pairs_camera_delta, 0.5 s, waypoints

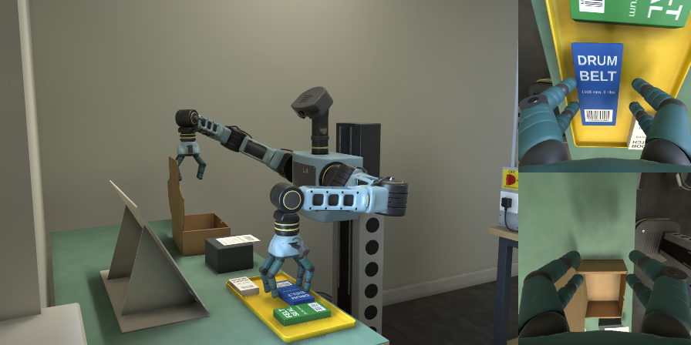R -267 14 1785, 2 99 13, 95 -6 32, 62, tips 19 -39 131, 19 39 131, -19 39 131, -19 -39 131. L 68 278 1138, 1 99 13, -90 7 -43, 70, tips 19 43 131, 19 -44 131, -19 -44 131, -19 44 131. Base. Camera 456, -1 -99 -13

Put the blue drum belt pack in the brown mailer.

R: position x=+0 y=-1 z=+0 grip=+1 thumb thumb_x=+0 thumb_y=+0 thumb_z=+0 index index_x=+0 index_y=+0 index_z=+0 middle middle_x=+0 middle_y=+0 middle_z=+0 ring ring_x=+0 ring_y=-1 ring_z=+0 | L: position x=+0 y=+9 z=+2 rotation rx=-0.1 ry=+0.0 rz=+0.1 grip=-1 thumb thumb_x=+0 thumb_y=+0 thumb_z=+0 index index_x=+0 index_y=+1 index_z=+0 middle middle_x=+0 middle_y=+1 middle_z=+0 ring ring_x=+0 ring_y=-1 ring_z=+0 | base forward=+0 left=+0 turn_left=+0.0
